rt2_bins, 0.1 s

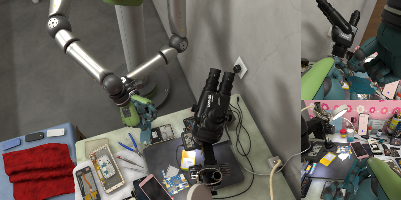R 643 209 177, -21 49 -85, 97 21 -12, 0, tips 18 37 106, 21 55 108, 6 45 63, -10 42 56, -22 42 51. L 646 203 148, 93 24 -28, 9 -89 -45, 27, tips 16 -19 108, 16 -78 109, 6 -45 63, -10 -43 55, -22 -42 51. Camera 971 298 1095, -42 -9 -90, -16 99 -2

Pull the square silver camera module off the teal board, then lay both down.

0 128 128 128 128 128 128 255 128 128 128 128 128 128 128 128 128 128 128 128 128 128 128 128 128 128 128 128 128 221 128 128 128 128 128 128 128 128 128 128 128 128 128 128 128
